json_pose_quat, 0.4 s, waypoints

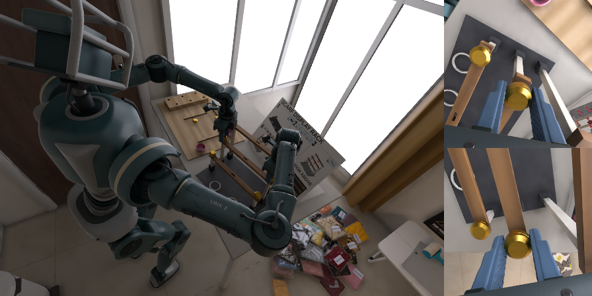R 418 -403 195, 0 0 -100, 100 -9 0, 28. L 444 -135 193, 0 0 -100, 99 17 0, 28. Base. Camera -88 -546 869, 53 41 -74, 68 -73 8
{"right": {"position": [0.418, -0.403, 0.195], "rotation": [0.000, 0.737, 0.676, -0.001], "gripper": 0.028}, "left": {"position": [0.444, -0.135, 0.193], "rotation": [0.000, 0.645, 0.764, -0.002], "gripper": 0.028}, "base": [0.000, 0.000, 0.000]}

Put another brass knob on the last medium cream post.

{"right": {"position": [0.418, -0.403, 0.190], "rotation": [0.001, 0.767, 0.642, -0.001], "gripper": 0.001}, "left": {"position": [0.445, -0.135, 0.191], "rotation": [0.001, 0.671, 0.741, -0.002], "gripper": 0.000}}
